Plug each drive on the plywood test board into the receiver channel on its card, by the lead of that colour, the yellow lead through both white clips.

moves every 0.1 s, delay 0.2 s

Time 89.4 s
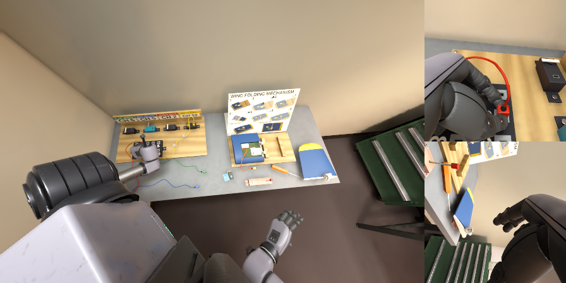C569 R578667219586551497514482597096t515488623i526605624m505606625r484606622l460602603e500634123 L390708325486576563593488534000t516462624i521442626m505455563r488457556l472460551e381630247 E546569

Li498520492
hold
hold
L501507499
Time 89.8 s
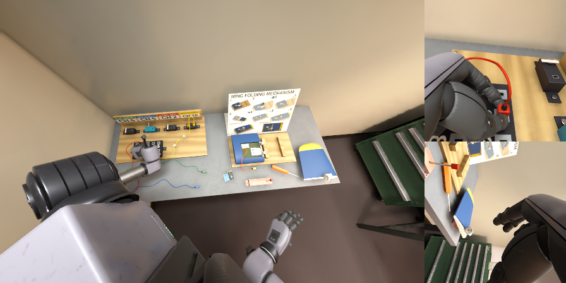C569 R578668219586551497514482597096t515488623i526605624m505606625r484606622l460602603e500634123 L390708325486576564593489534000t517462624i521442626m505455563r488457556l472460551e381630247 E546569

L500504499498500498500
L500501499
L500499499499500498500
L501499499
L501499499
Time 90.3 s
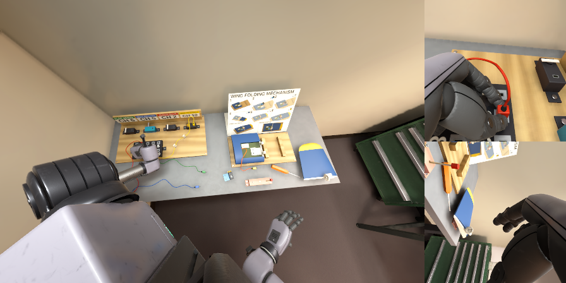C569 R579667219586551497514482597096t515488623i526605624m505606625r484606622l460602603e500634122 L390707325487577563593487534000t515462624i521442626m505455563r488457556l472460551e379629248 E546569

Lt504483494
hold
hold
Lt503487496i499515494
